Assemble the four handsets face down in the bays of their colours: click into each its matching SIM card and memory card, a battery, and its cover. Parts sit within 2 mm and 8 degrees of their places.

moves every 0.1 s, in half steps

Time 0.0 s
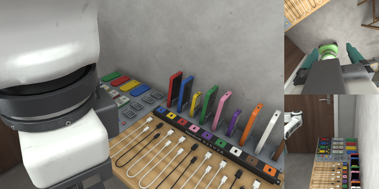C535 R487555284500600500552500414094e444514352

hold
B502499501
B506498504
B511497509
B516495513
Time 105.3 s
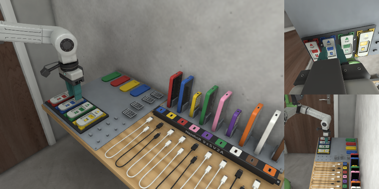C535 R440623425500600500574500433037e367540390

R601500471e565512540
R602500473e573512540
R602500473
R602498473
R601498471
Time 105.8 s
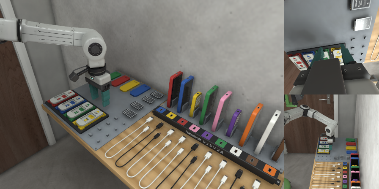C535 R467623418500600500574500433058e386544400

R602500473e589510528
R598500474500502500500e587506523
R591502475e583510516
R574510478e571512509
R557518484
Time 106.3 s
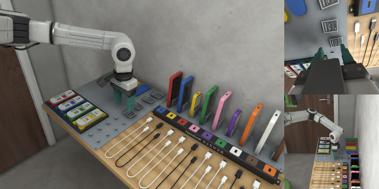C535 R490625412499600500574500433058e408547406

R535522490
R517522495
R504514499
hold
hold
hold
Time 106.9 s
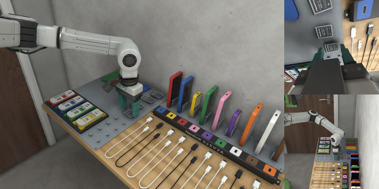C535 R493628411500600500574500433058e413550405

R500506500
R499512499
R499514499
R500510500
hold
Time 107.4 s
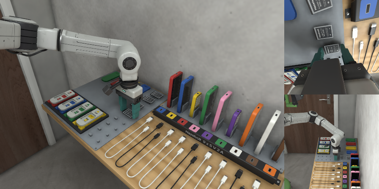C535 R493631410500600500574500433058e413551405

hold
hold
hold
R500500500500500500487
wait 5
R500496500
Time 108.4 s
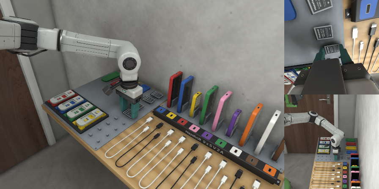C535 R493631411500600500574500433049e414551405

R500488500
R499478499501502499500
R496474499501516499500
R490476496499530499500
R480482494499536499500e479480504
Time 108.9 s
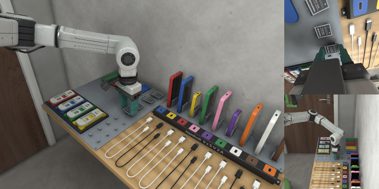C535 R492626410501600500566499425049e411549406

R469486491499538499500e469480503
R461490488499538499500e458482500
R453494487499540499500
R449496485499540499500
R451500484499538499500
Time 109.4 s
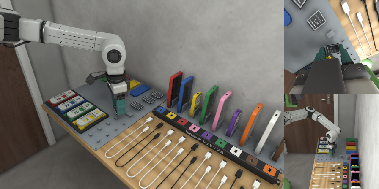C535 R482624407502600499535498407049e401544405

R451500484499538499500
R449500485499538499500
R449500485499538499500
R451500487499538499500
R453498487499538499500e462480490
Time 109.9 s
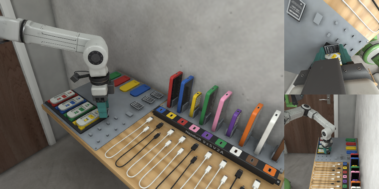C535 R469624403503600497501497400049e388542402

R458498488499538499500
R463500488499538499500
R468502490499538499500
R470502493499540499500
R473504493499540499500
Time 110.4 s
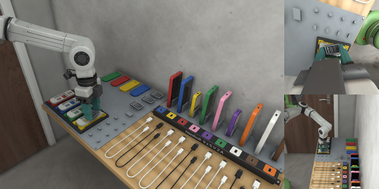C535 R459625401503600495466496406049e380538399

R479504493499538499500
R483506494499538499500
R490506496499538499500e499490501
R496506499499536499500e504490504
R499504499499522499500
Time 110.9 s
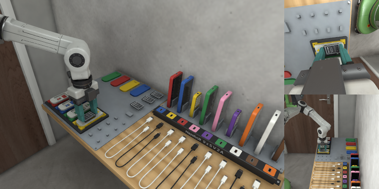C535 R455626399502600492436496423049e378536398

R499502499500508500500
R500500500
hold
hold
R500504500
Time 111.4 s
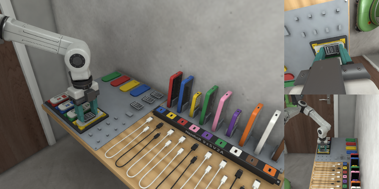C535 R455627399502600492433496426049e378536399

R500510500
R500508503
R500502506
R498500510
R498500513
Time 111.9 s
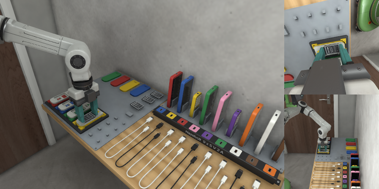C535 R455628400502600492433496426049e378537399

R498502510504500501500
R500502506510500502500
R501504504513498502500
R501504504511498503500
R501504501
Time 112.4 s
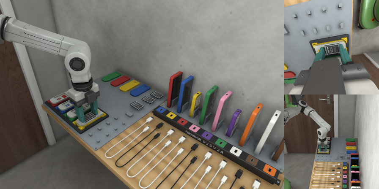C535 R455628401500600499433499426049e379536399

R501502496
R501502496
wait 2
R501502499500500500510
R501502499500500500505
hold
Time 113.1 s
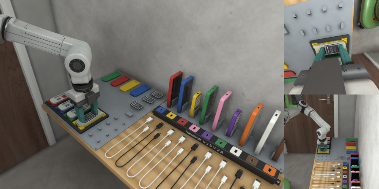C535 R455628401500600500434500425051e380536399

hold
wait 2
R500498497
R500492497
R499490499
hold
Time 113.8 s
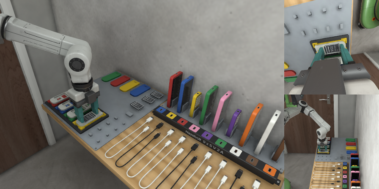C535 R455627400500600500433500425054e379535399

hold
hold
R500498500500458500466
R500500500500414500500e490524490
R500500500500394500500
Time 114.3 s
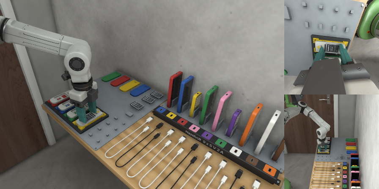C535 R455627400500600500467500406045e378538398

R500500500500392500500
R500498500500392500500
R500500500500392500500e487538481
R500500497500392500500
R499500499500400500500
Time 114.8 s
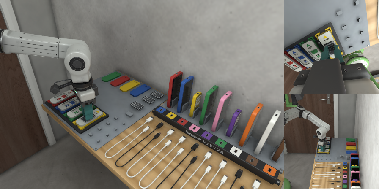C535 R455627400500600500552500415020e375548393

R499504499500436500500
R500508500
R500516500500496500500
R500520500
R499518499
hold
